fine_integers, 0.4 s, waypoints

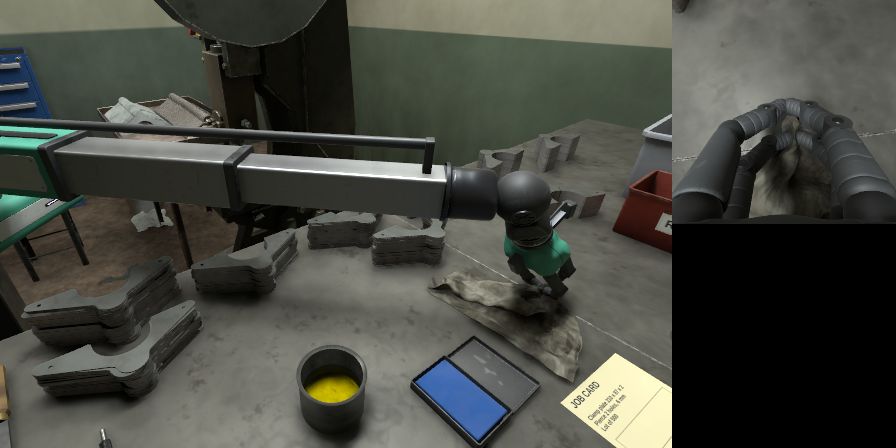R 1195 39 785, 45 36 -81, 63 -78 0, 0, tips 18 -3 147, 18 7 148, -18 18 144, -18 4 143. Camera 899 -538 1220, -12 85 -52, 99 14 -1
119545,3881,78453,-26526,-9350,-8495,0,1842,-257,14711,1842,655,14829,-1842,1807,14408,-1842,350,14258

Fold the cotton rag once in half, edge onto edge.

119779,3597,78754,-25852,-7943,-7597,0,1842,2512,12927,1842,-3406,11970,-1842,-1010,13028,-1842,2842,12373
